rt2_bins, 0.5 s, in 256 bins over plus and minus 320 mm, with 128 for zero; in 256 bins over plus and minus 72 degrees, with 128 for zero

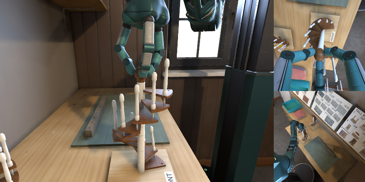R 453 436 282, 8 10 -99, -92 40 -4, 24, tips 0 -20 150, 18 10 150, -18 10 151. Base. Camera 473 779 337, -3 -96 -28, -100 3 -1

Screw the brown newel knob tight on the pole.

0 128 128 128 128 128 216 219 128 127 129 128 128 128 129 128 128 128 128 128
